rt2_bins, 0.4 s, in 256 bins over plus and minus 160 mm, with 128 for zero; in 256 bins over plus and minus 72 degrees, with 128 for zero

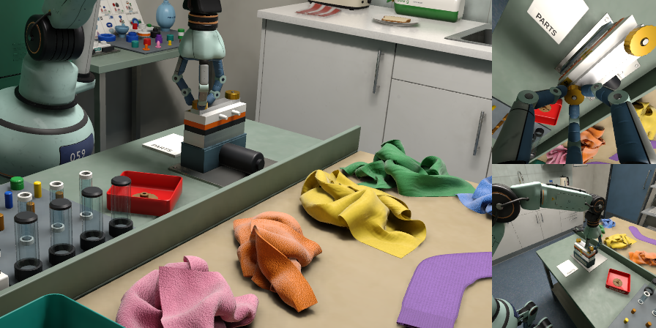R 509 -219 154, 1 -1 -100, 100 8 1, 25, tips 0 -20 146, 18 10 145, -18 11 146. Base. Camera 1167 -1484 570, -37 86 -36, 91 42 6

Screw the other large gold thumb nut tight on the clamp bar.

0 128 128 128 129 128 43 236 128 128 128 128 128 128 128 128 128 128 128 128
